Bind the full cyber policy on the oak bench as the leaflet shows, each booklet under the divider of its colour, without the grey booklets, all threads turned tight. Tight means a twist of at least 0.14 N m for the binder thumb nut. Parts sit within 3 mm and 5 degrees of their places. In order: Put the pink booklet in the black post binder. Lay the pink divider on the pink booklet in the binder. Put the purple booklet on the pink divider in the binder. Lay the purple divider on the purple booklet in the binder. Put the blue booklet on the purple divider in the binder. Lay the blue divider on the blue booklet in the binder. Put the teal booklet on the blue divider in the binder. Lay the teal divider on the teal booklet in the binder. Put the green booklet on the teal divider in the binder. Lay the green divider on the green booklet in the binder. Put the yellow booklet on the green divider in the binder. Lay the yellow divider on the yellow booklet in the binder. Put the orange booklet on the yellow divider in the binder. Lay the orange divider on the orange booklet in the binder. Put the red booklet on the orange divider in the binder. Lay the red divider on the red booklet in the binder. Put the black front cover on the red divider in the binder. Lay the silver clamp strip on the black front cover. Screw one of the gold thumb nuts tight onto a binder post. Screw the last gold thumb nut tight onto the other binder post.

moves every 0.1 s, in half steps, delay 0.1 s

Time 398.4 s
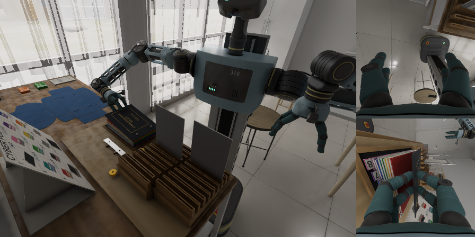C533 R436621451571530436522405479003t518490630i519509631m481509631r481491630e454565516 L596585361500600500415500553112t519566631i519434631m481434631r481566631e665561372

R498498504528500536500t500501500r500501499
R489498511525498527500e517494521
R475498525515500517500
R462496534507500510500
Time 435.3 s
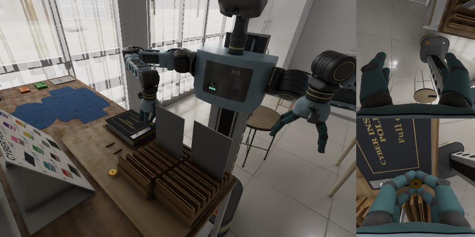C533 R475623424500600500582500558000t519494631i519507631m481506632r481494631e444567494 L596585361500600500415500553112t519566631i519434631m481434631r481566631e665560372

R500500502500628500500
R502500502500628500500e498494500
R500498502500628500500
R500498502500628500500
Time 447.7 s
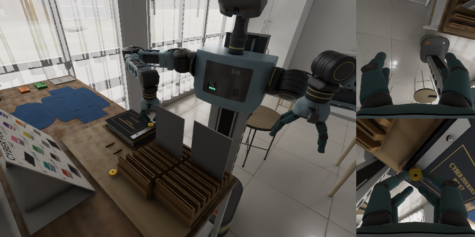C533 R475623429500600508400500498025t519479632i519520632m481513631r481488631e444567494 L596585361500600500415500553112t519566631i519434631m481434631r481566631e666560372

Rm500495500r500505500
Rm500495500r500505500
Rt500506498i500493498m500495498r500505498
Rt500512496i500483494m500487493r500513493
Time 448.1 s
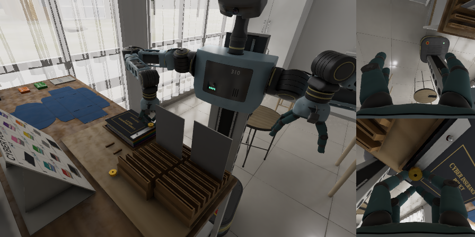C533 R475623429500600508400500498025t519479632i519520631m481507632r481493631e444567494 L596585361500600500415500553112t519566631i519434631m481434631r481566631e666560372

Rt500518493i500475489m500478487r500521487
R502500502500504500500t500518493i500474488m500477486r500522486
R504500502500522500500t499518492i500474488r500522486
R508498500500548500500
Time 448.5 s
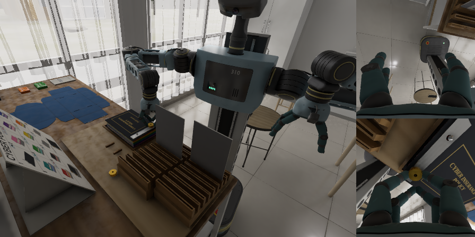C533 R475623429500600509400500500020t519482631i519518631m481505630r481495630e444567494 L596585361500600500415500553112t519566631i519434631m481434631r481566631e666560372

R512498499500584500500t500517493
R516498497500612500500
R516498493500630500500e500496500
R515498489500634500500e500494500
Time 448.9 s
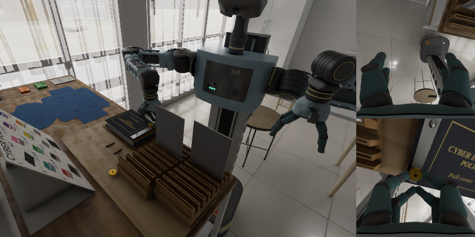C533 R477623428504600507413500549019t519482631i519518631m481505630r481495630e444567494 L596585361500600500415500553112t519566631i519434631m481434631r481566631e666560372

R513498485500636500500e500496498
R509498484500636500500e500496500
R505498482500638500500
R501498482500638500500
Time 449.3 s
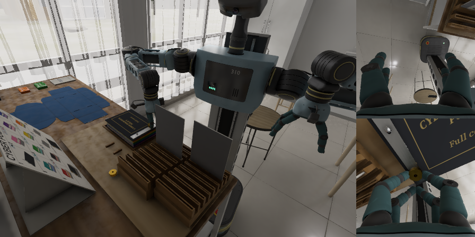C533 R479623425508600502478500597019t519482631i519518631m481505630r481495630e444566494 L596585361500600500415500553112t519566631i519434631m481434631r481566631e666560372

R497498482500636500500
R493498484500636500500
R489498485500636502500
R487498489500636502500
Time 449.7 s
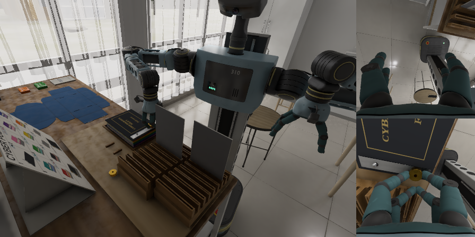C533 R478623422507600495557500582019t519482630i519518631m481505630r481495630e444566494 L596585361500600500415500553112t519566631i519434631m481434631r481566631e666560372

R484498493500636500500
R482498495500636500500
R482498499500636500500
R482498501500634500500
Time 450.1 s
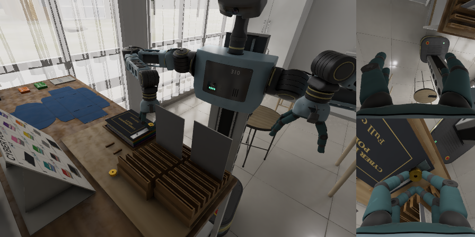C533 R475623420501600492599500513019t518483630i519518631m481505630r481495630e444567495 L596585361500600500415500553112t519566631i519434631m481434631r481566631e666560372

R484500505500614500500
R488500505500590500500
R494500508502554500500i499473487
hold
